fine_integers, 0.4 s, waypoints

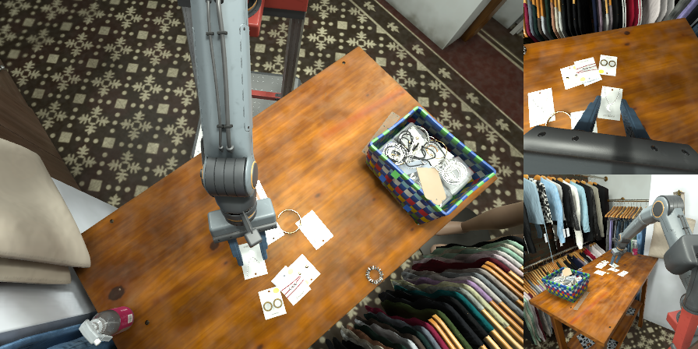R 773 151 33, 42 17 -89, 37 -93 0, 46. Camera 812 177 768, -31 -4 -95, -13 99 0
77266,15115,3266,-29192,-5597,-6977,4590

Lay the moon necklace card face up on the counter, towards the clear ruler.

77258,15145,3266,-29187,-5592,-6974,2296
